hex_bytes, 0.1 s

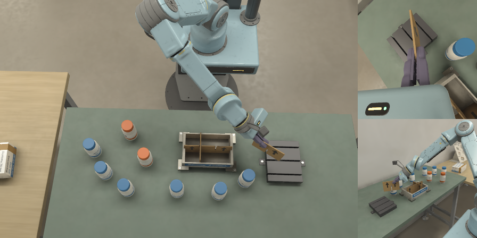R 250 1035 355, 68 58 -45, -56 0 -83, 2. Camera 1194, -2 92 39, 100 2 0

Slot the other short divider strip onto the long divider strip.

7C283279A74E801873FFF
